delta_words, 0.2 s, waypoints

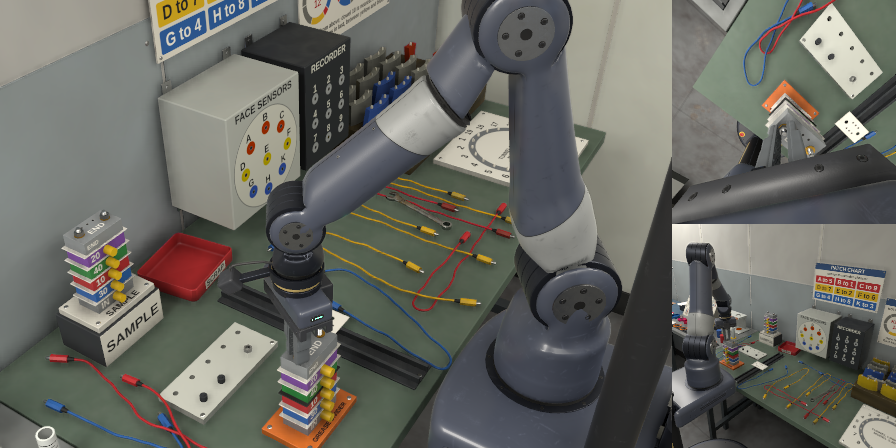R -44 777 770, -1 100 1, -47 -1 88, 12. Base. Camera 943, 1 59 81, 100 -1 0

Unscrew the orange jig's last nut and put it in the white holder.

R right 1 up 1 near 1 ccw 6 close 11 B500499500
